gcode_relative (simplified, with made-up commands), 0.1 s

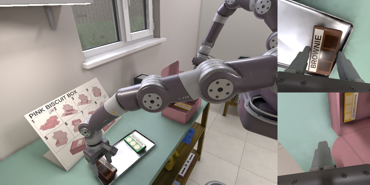R 471 -330 180, 25 20 -95, 1 98 21, 0. L 540 458 28, -1 -1 -100, -2 100 -1, 63. Base. Camera 115 655 600, 59 -66 -47, -77 -63 -8

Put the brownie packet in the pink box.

T1 G91 G1 X0.0 Y0.0 Z0.0 A0.0 B0.0 C0.0 S1.9
T2 G91 G1 X0.0 Y0.0 Z0.0 A0.0 B0.0 C0.0 S60.2
